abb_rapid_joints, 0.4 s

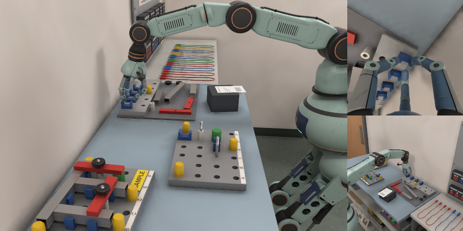R joints -6 61 36 -2 63 6, 731 79 925, 22 1 -98, 98 1 22, 30, tips 0 -23 147, 20 12 146, -19 11 146. Torso joints 277. Base. Camera 425 1221 1370, 11 -91 -41, -99 -12 0
MoveAbsJ [-6.4,61.0,36.0,-2.1,62.9,6.4], vmax, fine, tool0;
g_MoveTo 29.5;
Set_thumb [0.0,-22.7,146.7];
Set_index [19.9,11.8,146.4];
Set_middle [-19.5,11.1,146.2];
Set_torso [276.5];
Set_base [0.0,0.0,0.0];

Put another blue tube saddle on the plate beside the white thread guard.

MoveAbsJ [-6.4,61.1,36.4,-2.1,62.3,6.4], vmax, fine, tool0;
g_MoveTo 29.7;
Set_thumb [0.0,-22.1,146.7];
Set_index [19.2,11.3,146.3];
Set_middle [-19.6,11.1,146.2];
Set_base [0.0,-0.1,0.0];
